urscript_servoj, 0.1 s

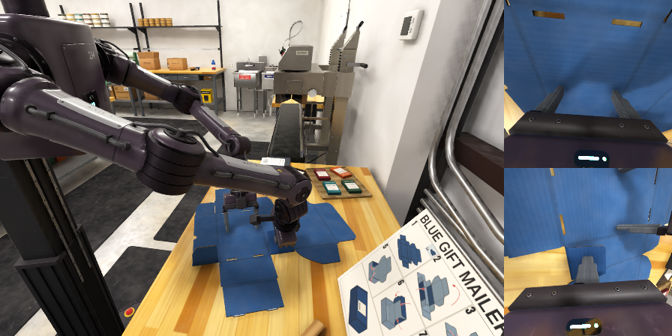R joints 65 15 -94 37 -55 17 112, 589 -93 36, -1 42 -91, -1 91 42, 0. L joints 60 20 -94 68 -51 -6 42, 486 5 17, 0 -34 -94, 100 1 0, 92. Torso joints 924. Base. Camera 414 -659 596, 14 88 -46, 99 -16 0
servoj([1.1386, 0.2585, -1.6405, 0.6492, -0.9678, 0.2969, 1.9530]) # right
rq_move(255) # right
servoj([1.0428, 0.3409, -1.6420, 1.1864, -0.8893, -0.1118, 0.7359]) # left
rq_move(42) # left
set_torso([0.924])
set_base([0.000, 0.000, 0.0000])

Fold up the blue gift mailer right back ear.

servoj([1.1205, 0.1883, -1.6614, 0.5577, -0.9456, 0.3191, 1.9433]) # right
rq_move(252) # right
servoj([1.0376, 0.3354, -1.6454, 1.1731, -0.8829, -0.1080, 0.7291]) # left
set_base([0.000, 0.000, 0.0001])
